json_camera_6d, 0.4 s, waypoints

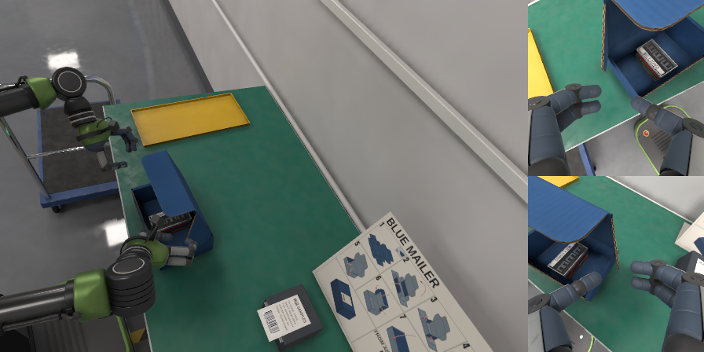R -198 153 782, 38 -3 93, 88 32 -35, 36, tips 0 -27 130, 12 26 131, -12 26 130. L -377 -50 934, 50 50 70, -15 85 -50, 36, tips 0 27 130, 12 -26 131, -12 -26 131. Base. Camera 913, 16 -62 -76
{"right": {"position": [-0.198, 0.153, 0.782], "rotation": [0.286, -0.947, -0.145, 0.881, 0.320, -0.348], "gripper": 0.036, "thumb": [0.000, -0.027, 0.130], "index": [0.012, 0.026, 0.131], "middle": [-0.012, 0.026, 0.130]}, "left": {"position": [-0.377, -0.050, 0.934], "rotation": [0.851, -0.148, -0.505, -0.150, 0.852, -0.501], "gripper": 0.036, "thumb": [0.000, 0.027, 0.130], "index": [0.012, -0.026, 0.131], "middle": [-0.012, -0.026, 0.131]}, "base": [0.000, 0.000, 0.000]}

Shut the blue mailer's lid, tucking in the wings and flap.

{"right": {"position": [-0.191, 0.143, 0.777], "rotation": [0.270, -0.958, -0.094, 0.842, 0.283, -0.459], "gripper": 0.036, "thumb": [0.000, -0.027, 0.130], "index": [0.012, 0.026, 0.130], "middle": [-0.012, 0.026, 0.130]}, "left": {"position": [-0.338, -0.074, 0.924], "rotation": [0.778, -0.240, -0.581, -0.008, 0.920, -0.391], "gripper": 0.036, "thumb": [0.000, 0.027, 0.129], "index": [0.012, -0.026, 0.131], "middle": [-0.012, -0.026, 0.131]}, "base": [0.000, 0.000, 0.000]}
